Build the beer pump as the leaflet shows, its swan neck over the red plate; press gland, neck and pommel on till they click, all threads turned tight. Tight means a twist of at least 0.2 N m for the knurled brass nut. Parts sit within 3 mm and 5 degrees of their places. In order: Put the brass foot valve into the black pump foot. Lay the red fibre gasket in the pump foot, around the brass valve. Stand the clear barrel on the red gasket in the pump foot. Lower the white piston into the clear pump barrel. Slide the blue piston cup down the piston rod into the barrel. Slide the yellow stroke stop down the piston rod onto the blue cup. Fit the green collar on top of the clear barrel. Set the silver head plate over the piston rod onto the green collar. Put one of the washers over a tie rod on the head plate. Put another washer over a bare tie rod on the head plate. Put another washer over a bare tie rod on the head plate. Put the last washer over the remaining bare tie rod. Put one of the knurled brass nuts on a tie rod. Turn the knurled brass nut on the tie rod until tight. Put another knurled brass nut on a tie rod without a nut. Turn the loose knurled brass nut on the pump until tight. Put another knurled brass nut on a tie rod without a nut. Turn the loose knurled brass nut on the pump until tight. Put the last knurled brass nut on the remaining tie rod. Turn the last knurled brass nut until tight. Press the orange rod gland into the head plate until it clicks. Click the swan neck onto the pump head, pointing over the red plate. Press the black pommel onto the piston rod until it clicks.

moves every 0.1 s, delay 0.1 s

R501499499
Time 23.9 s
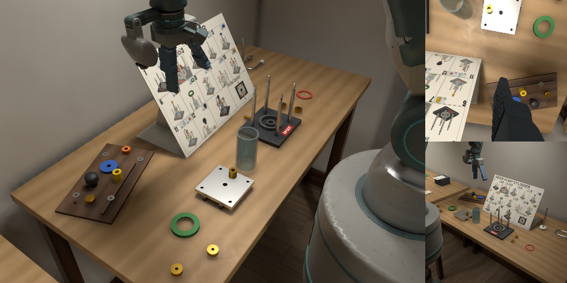C539 R479609434500600500434500425090e545492390

R498501498500494500500
R493505495500485500500
R486510492500474500500
R480515488500465500490
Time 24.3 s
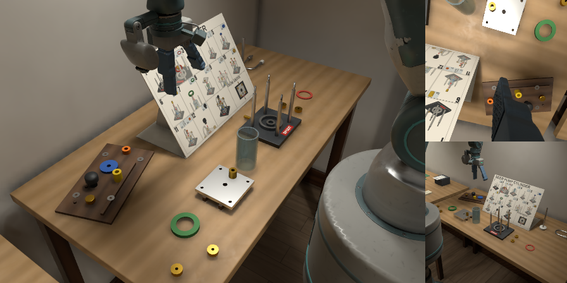C539 R475611433500600500451500413090e543494390

R477518487500459500500
R477519486500457500491
R477519486500457501500
R477520486500457501491
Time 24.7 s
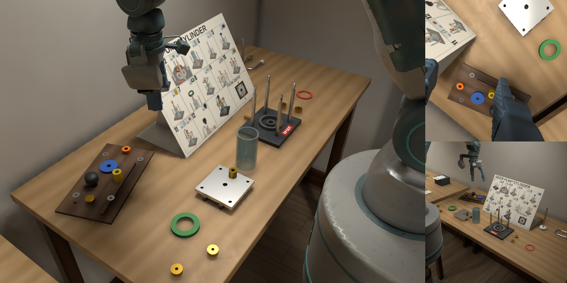C539 R465619427500600500510500400071e534499391

R477522487500457501500
R477523487500457500491
R477524487500457500500
R477524486500457500491
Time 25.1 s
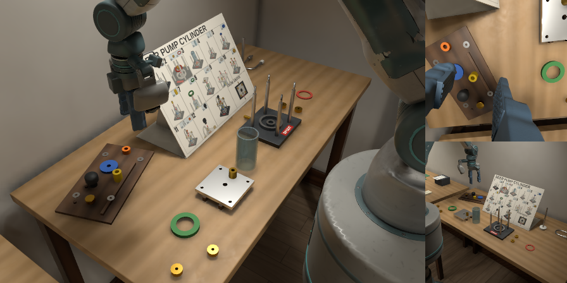C539 R455629421501600500566500425052e524507391

R477524487499457501500
R477525487499457501491
R478526487500457501500
R477526486500457501500
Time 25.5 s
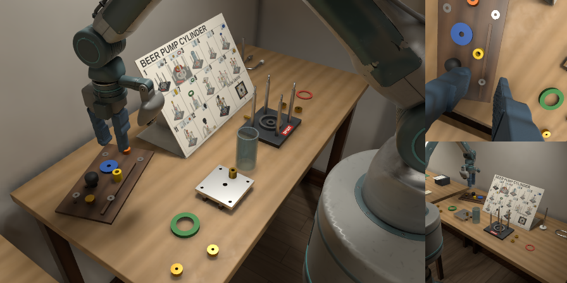C539 R445641416501600500598499479034e514516390

R477525487500457501500
R477525487500457501500
R478526487500457501500
R478528487500458501500
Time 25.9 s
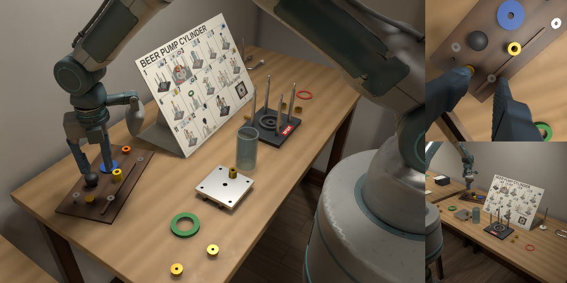C539 R434652410500600500592500540034e505527388

R482528489500464501500
R486526492500472501500
R492517495500483501500
hold
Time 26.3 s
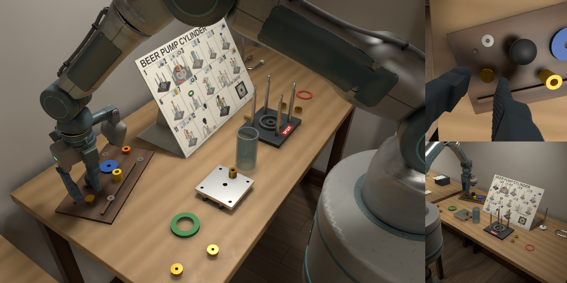C539 R428663406501600500567500574034e499538387

R501499500
hold
hold
R501499500500500500500
R501500501
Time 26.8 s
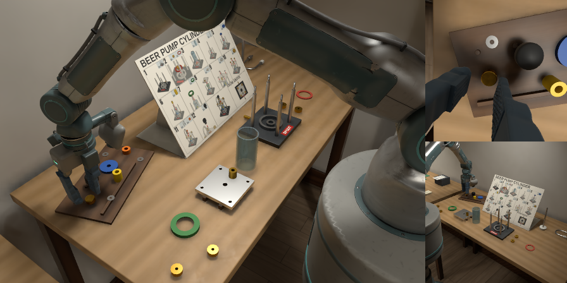C539 R428663406500600500567500575034e499538387

R500506502
R500511503
R501515502
R501513501
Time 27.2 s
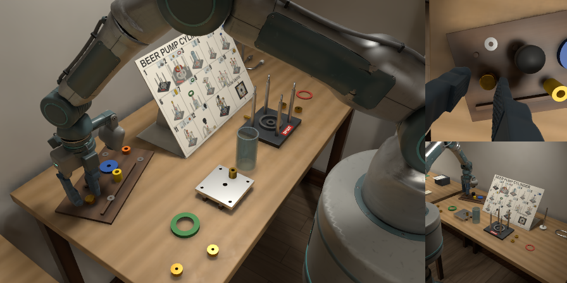C539 R427667407500600500567500575034e497541388

hold
R502501500
R502498500500500500484
hold
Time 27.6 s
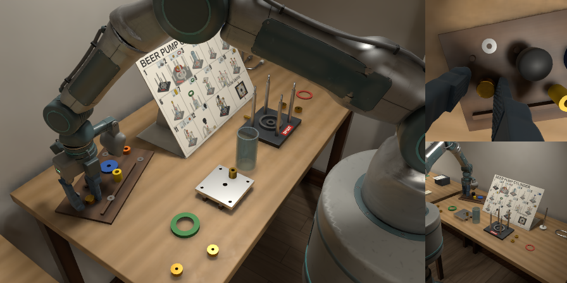C539 R427670407500600500567500575034e497543388

hold
hold
hold
R501499500500500500493
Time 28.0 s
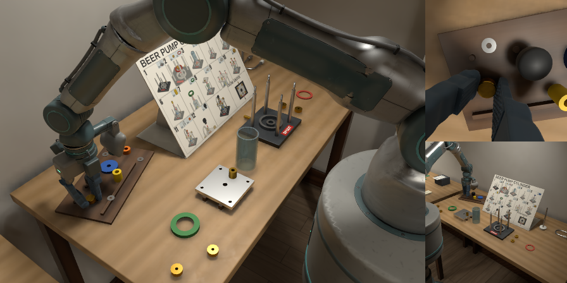C539 R427670407500600500567500575022e497543388

R501499500500500500504
hold
hold
hold
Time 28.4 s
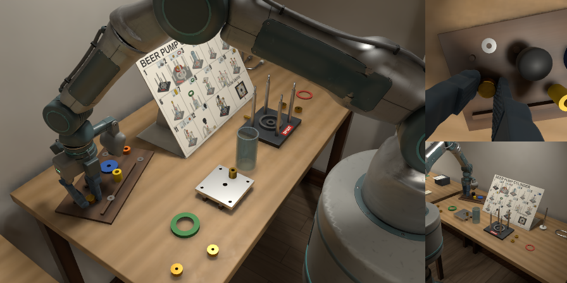C539 R427670407501600500567500575022e496543388

hold
R506487503500502501500
R513476507500504501500
R525469515500508500500
R537471521500512499500
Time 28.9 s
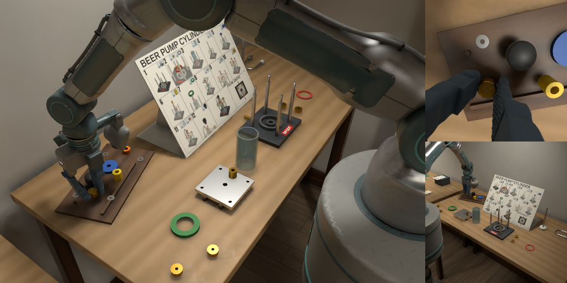C539 R432663410500600500571500570022e501535389

R544475527500515500500
R547479528500516500500
R548482529500516499500
R548483529500516499500
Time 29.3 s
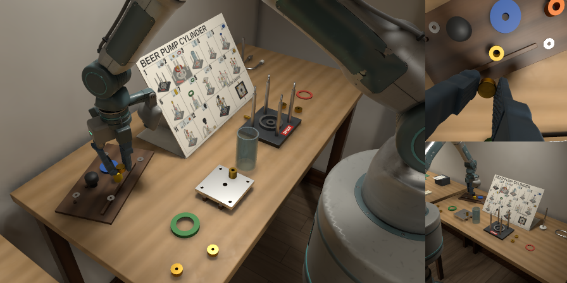C539 R451654422499600500585501553022e512521395

R549483529500516499500
R549483529500516499500
R548483529500516499500
R548484529500516499500
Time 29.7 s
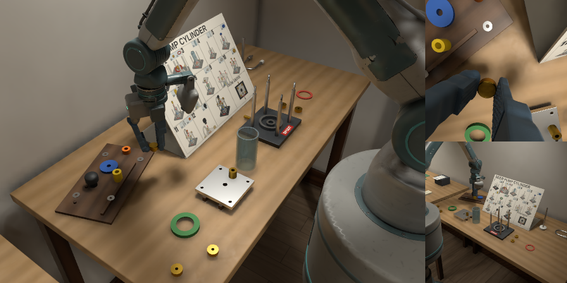C539 R471647434499600500595501531022e524511402

R548484530500516499500
R548483530500516499500
R548483529500516499500
R548483529501516499500
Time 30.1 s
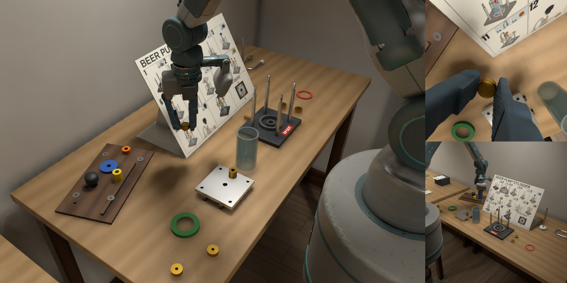C539 R490641447500600499600500508022e537504407

R548484529501516499500
R548483529500516499500
R548484529500516499500
R547483529501516500500
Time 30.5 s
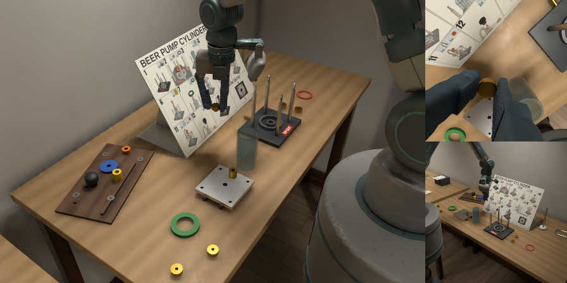C539 R510635459500600499599500485022e550499410

R547484529501516499500
R548483529500516499500
R548486529500516499500
R547489529500516499500
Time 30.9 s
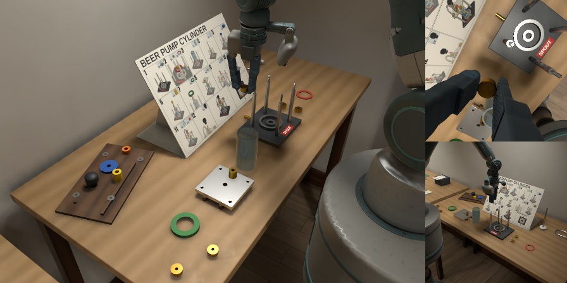C539 R530629472499600499593500462022e561496413

R543498527501515499500
R538510523501513499500
R526527515501509499500
R515540508500505499500
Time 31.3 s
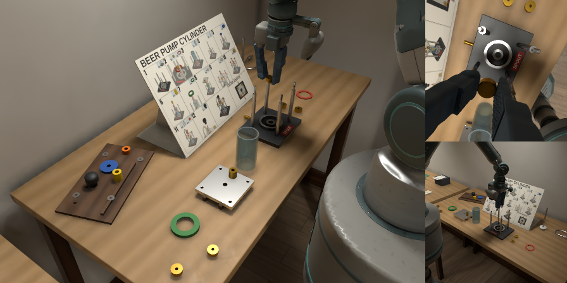C539 R546633482500600500584500445022e568499420

R506549503500502500500
R503551501501501500500
R503543500501501500500
R502531499
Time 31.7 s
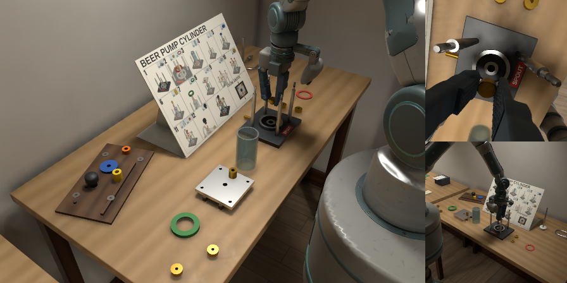C539 R548653483500600499582499443022e565510432

R501515499
hold
hold
hold
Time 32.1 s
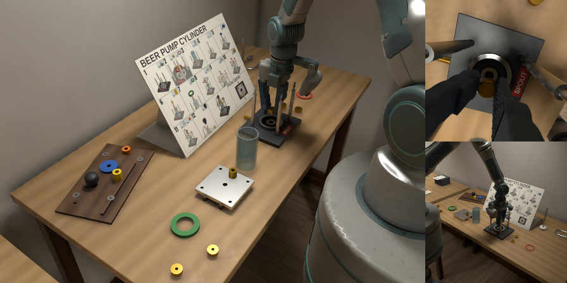C539 R548658483500600500582500443022e564513435

hold
hold
R500497498
hold
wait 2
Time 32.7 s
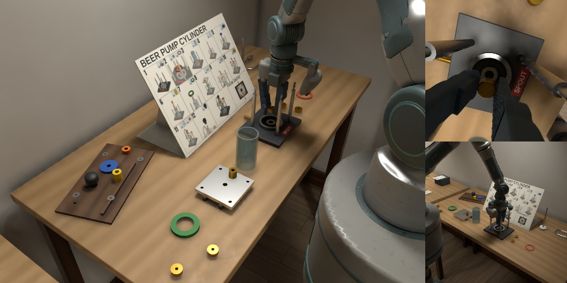C539 R548657483500600500582500443022e564513434

R500507499
R500515499
R500519499
R500516499
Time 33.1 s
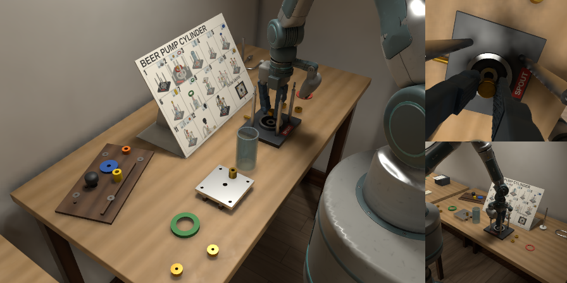C539 R548662483500600499582500443022e563516437

R500511499
R500507499501500500510
R500503498501500500508
R501500498
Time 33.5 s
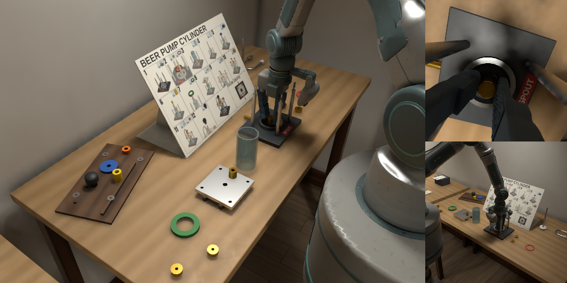C539 R548667483500600500582500443022e562519439

hold
hold
hold
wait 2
R500486498
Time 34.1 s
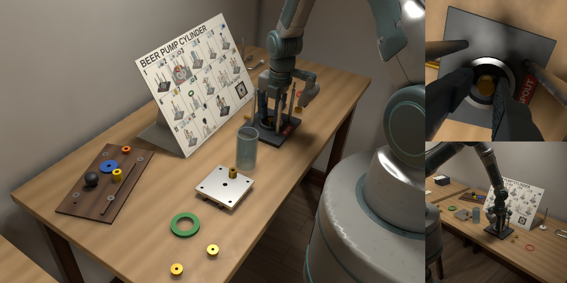C539 R548667483500600500582500443030e563519439

R501473499500501500500
R501458500500503500500
R502450501500504500500
R502444502500504500500
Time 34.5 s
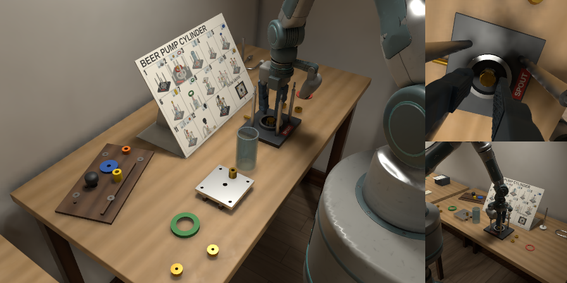C539 R548655484500600500581500441030e566509431

R502445502499506500500
R504452505499511500500
R507462509500517500500
R511475514500527500500
